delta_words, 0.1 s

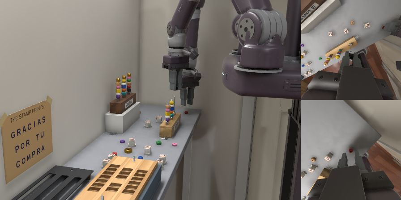R 170 369 1525, 0 100 0, 84 0 54, 26. L 103 266 1357, 1 100 0, 83 -1 55, 13. Base. Camera 424, 1 23 97, 100 -2 0

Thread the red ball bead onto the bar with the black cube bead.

R right 0 tipaway 0 L down 12 close 4 B500500500
